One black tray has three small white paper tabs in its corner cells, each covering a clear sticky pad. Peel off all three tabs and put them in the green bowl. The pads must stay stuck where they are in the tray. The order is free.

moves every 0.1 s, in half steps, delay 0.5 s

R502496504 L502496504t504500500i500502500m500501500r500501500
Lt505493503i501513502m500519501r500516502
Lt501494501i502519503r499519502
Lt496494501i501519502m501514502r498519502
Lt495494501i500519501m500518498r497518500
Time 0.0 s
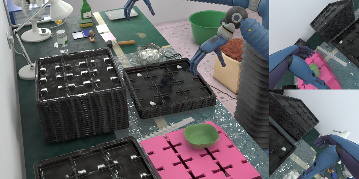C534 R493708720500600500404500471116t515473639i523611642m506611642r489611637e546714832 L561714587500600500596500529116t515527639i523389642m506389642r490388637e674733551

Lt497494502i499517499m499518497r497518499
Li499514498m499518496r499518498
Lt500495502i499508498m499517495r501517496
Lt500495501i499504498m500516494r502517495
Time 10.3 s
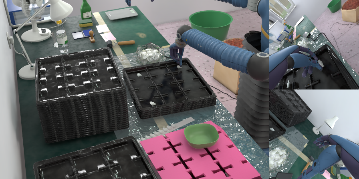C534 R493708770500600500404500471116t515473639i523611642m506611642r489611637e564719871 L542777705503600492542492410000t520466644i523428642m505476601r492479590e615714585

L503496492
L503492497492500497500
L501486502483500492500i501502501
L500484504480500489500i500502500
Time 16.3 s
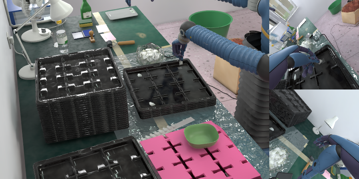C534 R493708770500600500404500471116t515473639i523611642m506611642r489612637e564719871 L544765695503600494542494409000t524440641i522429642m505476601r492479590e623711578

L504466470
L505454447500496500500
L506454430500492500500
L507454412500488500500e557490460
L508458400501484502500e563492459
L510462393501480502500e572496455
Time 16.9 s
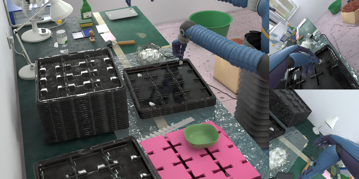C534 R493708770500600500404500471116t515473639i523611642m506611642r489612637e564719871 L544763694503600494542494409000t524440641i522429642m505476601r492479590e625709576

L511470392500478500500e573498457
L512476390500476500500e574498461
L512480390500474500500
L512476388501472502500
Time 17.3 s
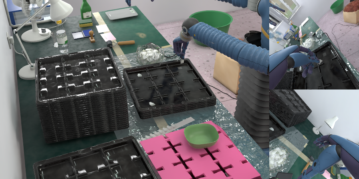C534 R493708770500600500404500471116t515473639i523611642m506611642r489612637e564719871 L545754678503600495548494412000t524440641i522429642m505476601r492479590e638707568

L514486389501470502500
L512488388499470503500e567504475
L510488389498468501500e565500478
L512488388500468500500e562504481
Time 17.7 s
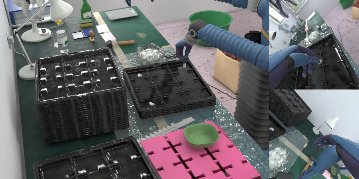C534 R493708770500600500404500471116t515473639i523611642m506611642r489612637e564719871 L547748655503600496562495422000t524440641i522429642m505476601r492479590e654706559

L512492390501468502500e560512482
L512492390499468503500e557510486
L511494390499468503500e552508488
L510494389501468502500e546508491
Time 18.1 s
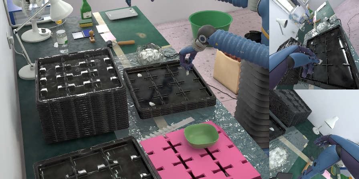C534 R493708770500600500404500471116t515473639i523611642m506611642r489612637e564719871 L549745631502600497577497437000t524440641i522429642m505476601r492479590e670707553

L511494390501468502500e542508492
L511498390498470501500e539508494
L509502391498472501500e531510495
L508504389501474502500e529510496
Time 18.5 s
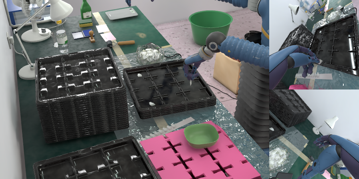C534 R493708770500600500404500471116t515473639i523611642m506611642r489612637e564719871 L551744607502600498590498457000t524440641i522429642m505476601r492479590e684709550

L508506389501476502500
L507508392498478501500
L508516394498480501500
L505524397498486501500
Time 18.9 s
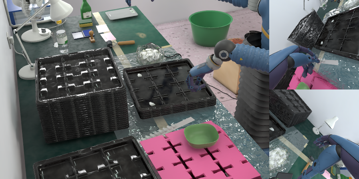C534 R493708770500600500404500471116t515473639i523611642m506611642r489612637e564719871 L553744584501600499598499478000t524440641i522429642m505476601r492479590e693711548

L505532404498492501500e504508498
L505540421
L504540444
L503538468
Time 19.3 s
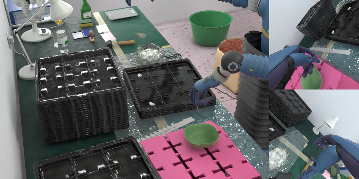C534 R493708770500600500404500471116t515473639i523611642m506611642r489612637e564719871 L554747560501600500600499496000t524440641i522429642m505476601r492479590e698713547

L502528486
L501514497
L501502502
hold
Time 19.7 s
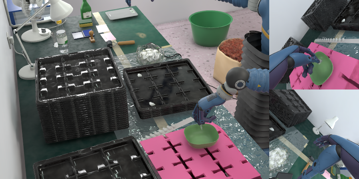C534 R493708770500600500404500471116t515473639i523611642m506611642r489612637e564719871 L555755541500600500600500501000t524440641i522429642m505476601r492479590e700716547

hold
hold
hold
L500494504
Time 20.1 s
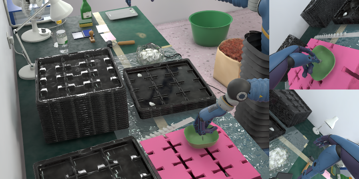C534 R493708770500600500404500471116t515473639i523611642m506611642r489612637e564719871 L555761538500600500600500501000t524440641i522429642m505476601r492479590e700717547

hold
L500494504
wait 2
Lt498510502i501498500
Lt494532504i501497501
Lt493538504i502496501
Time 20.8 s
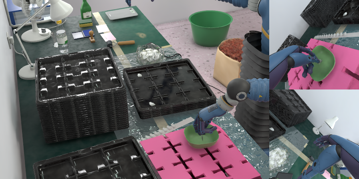C534 R493708770500600500404500471116t515473639i523611642m506611642r489612637e564719871 L555761538500600500600500501000t524440641i522429642m505476601r492479590e700717547

Lt496523502i501499501
Lt500502500i500501500
Lt502493499
Lt502493499i499501499
hold
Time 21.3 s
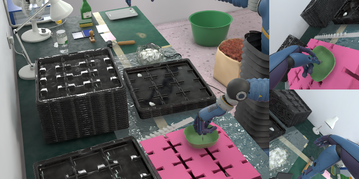C534 R493708770500600500404500471116t515473639i523611642m506611642r489612637e564719871 L555761538500600500600500501000t521460644i523427642m505476601r492479590e700717547

hold
hold
hold
hold
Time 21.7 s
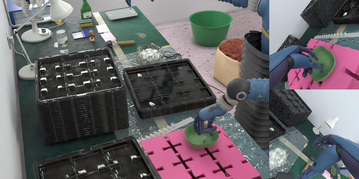C534 R493708770500600500404500471116t515473639i523611642m506611642r489612637e564719871 L555761538500600500600500501003t519469644i524427643m505476601r492479590e700717547

hold
hold
hold
hold
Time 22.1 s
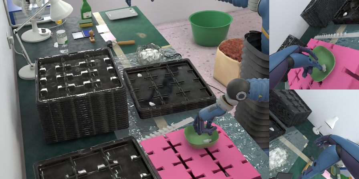C534 R493708770500600500404500471116t515473639i523611642m506611642r489612637e564719871 L555761538500600500600500501000t520467644i523428642m505476601r492479590e700717547

hold
hold
L499478512
L494460520
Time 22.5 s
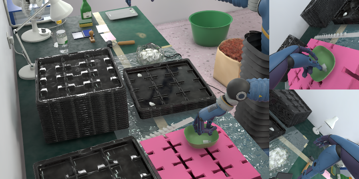C534 R493708770500600500404500471116t515473639i523611642m506611642r489612637e564719871 L555761538500600500600500501000t520467644i523428642m505476601r492479590e700717547

L487448539
L480450559e470478502
L470454581500506500500
L462460593500514500500
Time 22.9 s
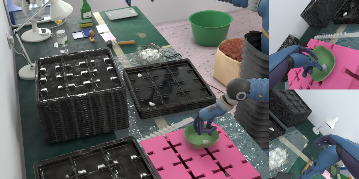C534 R493708770500600500404500471116t515473639i523611642m506611642r489612637e564719871 L555761538500600500600500501000t520467644i523428642m505476601r492479590e700717547

L459472599499520498500
L456480603499522498500
L456484603499524498500e431484511
L455486601499528498500e430484516
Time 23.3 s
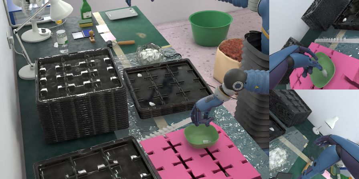C534 R493708770500600500404500471116t515473639i523611642m506611642r489612637e564719871 L551751547500600500600500500000t520467644i523428642m505476601r492479590e695713548

L455488601499530498500e425488518
L455494601499530498500e424496521
L455498601499532498500e423496523
L455498601499534498500e420496527
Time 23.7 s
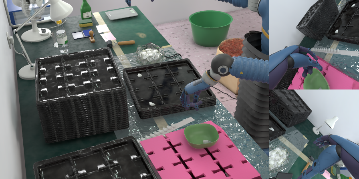C534 R493708770500600500404500471116t515473639i523611642m506611642r489612637e564719871 L542746568501600499599499486000t520467644i523428642m505476601r492479590e683710550

L452500600499534498500e413498532
L452504600499534498500e411506535
L452502600499534498500e412504539
L454500599500532500500e414504543
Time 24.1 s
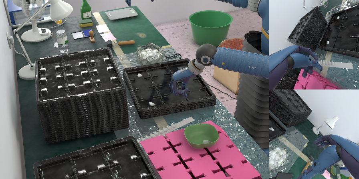C534 R493708770500600500404500471116t515473639i523611642m506611642r489612637e564719871 L532745589502600498594497465000t520467644i523428642m505476601r492479590e668708554

L454502599500532500500e411508546
Re496506495 L454506599499532498500e410510553
L454516599498530496500e408516558
L452500598500528500500e415506560
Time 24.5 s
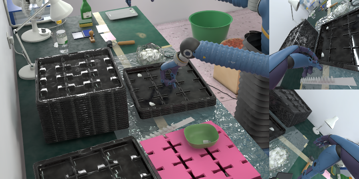C534 R493708770500600500404500471116t515473639i523611642m506611642r489612637e564719871 L522746610503600496582495443000t520467644i523428642m505476601r492479590e651707560

Re497506497 L460512597500526500500e416512563
L459526595499524498500e417522565
L453506597500522500500e420508572
L460522597499520498500e425520573
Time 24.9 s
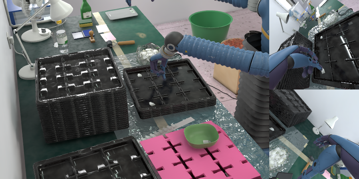C534 R493709770500600500404501471116t515473639i523611642m506611642r489612637e564719871 L511749631504600494566493425000t520467644i523428642m505476601r492479590e633708571

L461524596500514500500e429518573
L462532593500510500500e436522572
L465534590e443520569
L469544584e451526563
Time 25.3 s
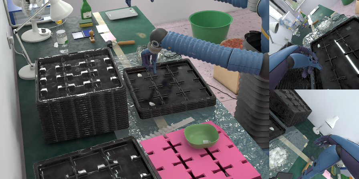C534 R493708770500600500404500471116t515473639i523611642m506611642r489612637e564719871 L501751652503600493550492414000t520467644i523428642m505476601r492479590e617710584

L476546565
L482542549
L490534531
L497522517
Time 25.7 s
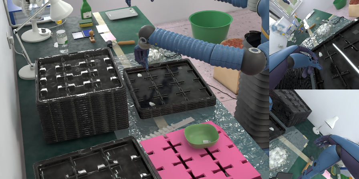C534 R493708770500600500404500471116t515473639i523611642m506611642r489612637e564719871 L492757672504600493542492409000t520467644i523428642m505476601r492479590e604713598

L501510506
hold
hold
hold
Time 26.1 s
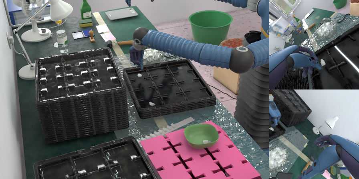C534 R493708770500600500404500471116t515473639i523611642m506611642r489612637e564719871 L487768686504600493542492409000t520467644i523428642m505476601r492479590e598717606

L502496499
hold
L503496497
L504496494
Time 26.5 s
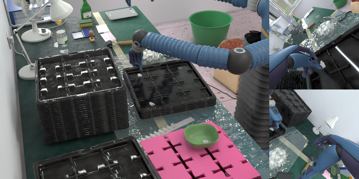C534 R493708770500600500404500471116t515473639i523611642m506611642r489612637e564719871 L487770687504600493542492409000t520467644i523428642m505476601r492479590e597719607

hold
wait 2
L502514499
L501530497e493516510
L502532499
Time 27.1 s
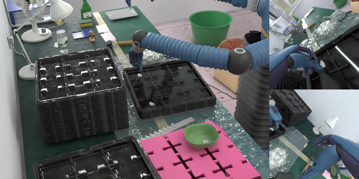C534 R493708770500600500404500471116t515473639i523611642m506611642r489612637e564719871 L487770686504600493542492409000t520467644i523428642m505476601r492479590e598719606

L502520504
L503516503
L503510501
hold
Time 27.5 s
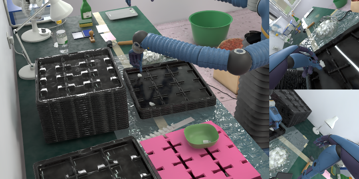C534 R493708770500600500404500471116t515473639i523611642m506611642r489612637e564719871 L487774686504600493542492409000t520467644i523428642m505476601r492479590e598720606

L503498497
L503498492i500500501
L505498491498500501500
L503492497492500497500i500501501
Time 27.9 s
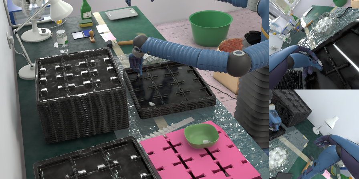C534 R493708770500600500404500471116t515473639i523611642m506611642r489612637e564719871 L486778687504600493542492409000t520467644i523428642m505476601r492479590e597722607

L501486502484500494500
L500484504481500491500i500503500
L501482502479498492500i500501499
L502486499481500491500i500500499
